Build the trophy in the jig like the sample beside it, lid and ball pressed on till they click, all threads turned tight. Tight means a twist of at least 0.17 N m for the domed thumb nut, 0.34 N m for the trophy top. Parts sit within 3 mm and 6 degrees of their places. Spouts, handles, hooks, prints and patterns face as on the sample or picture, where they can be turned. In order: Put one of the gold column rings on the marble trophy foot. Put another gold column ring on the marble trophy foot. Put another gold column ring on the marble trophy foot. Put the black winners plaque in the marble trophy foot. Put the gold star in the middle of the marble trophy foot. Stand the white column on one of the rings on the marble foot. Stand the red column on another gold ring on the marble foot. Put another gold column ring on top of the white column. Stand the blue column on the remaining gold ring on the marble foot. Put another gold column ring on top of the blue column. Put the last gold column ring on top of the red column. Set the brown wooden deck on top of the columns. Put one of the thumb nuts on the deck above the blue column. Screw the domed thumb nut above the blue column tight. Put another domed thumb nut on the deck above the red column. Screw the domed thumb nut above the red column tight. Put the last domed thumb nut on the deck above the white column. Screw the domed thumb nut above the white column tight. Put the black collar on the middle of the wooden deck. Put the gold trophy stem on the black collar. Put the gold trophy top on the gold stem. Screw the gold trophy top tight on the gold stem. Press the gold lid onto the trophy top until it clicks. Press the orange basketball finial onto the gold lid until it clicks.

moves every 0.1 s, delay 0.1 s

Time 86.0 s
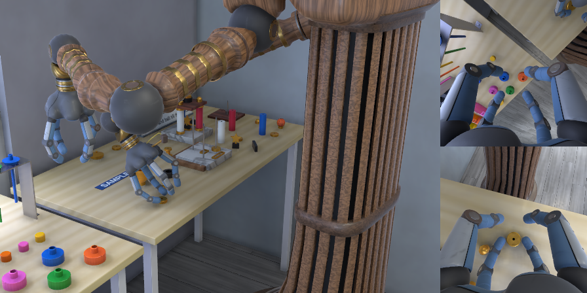C522 R464715669560579484428544446064t500458679i542500679m500542679r458500679e505621732 L407657612500600500563500578069t500545679i544500679m500456679r456500679e466596526

R502503500
hold
R501499501
hold
hold
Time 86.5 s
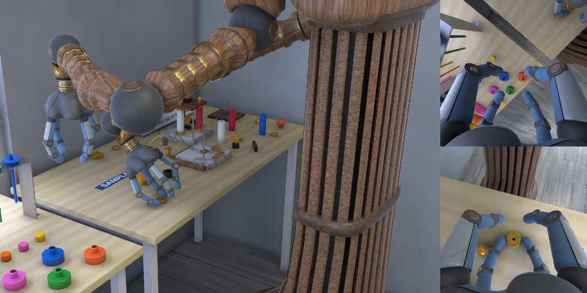C522 R464716669559579484428543446063t500458679i542500679m500541679r458500679e506622731 L407657612500600500563500578069t500545679i544500679m500456679r456500679e466596526

R502500500
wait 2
Rm499492500r509500500
Rm499491500r507501501
Rm499491500r509500500
Rm499492499r506501499
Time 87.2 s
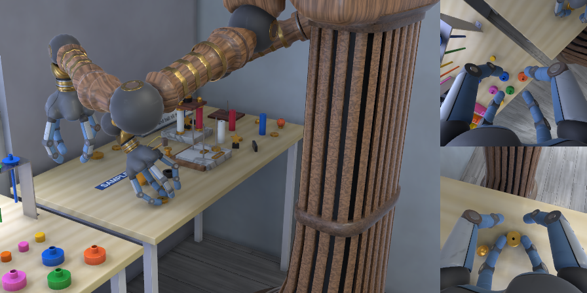C522 R464716669559579484428543447058t500458679i542500679m501535680r463499680e506622731 L407657612500600500563500578069t500545679i544500679m500456679r456500679e466596526

R501499500m498493498r508502498
Rm497494496r507504496
Rm495498497r507506496
Rm493500498r505508497
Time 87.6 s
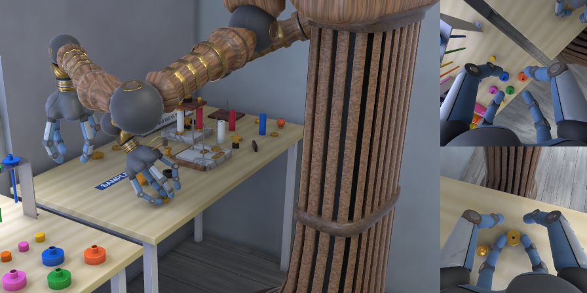C522 R464716669559579484428543447057t500458679i542500679m502534679r466498679e506622731 L407657612500600500563500578069t500545679i544500679m500456679r456500679e466596526

Rm492500498r504510497
hold
hold
hold
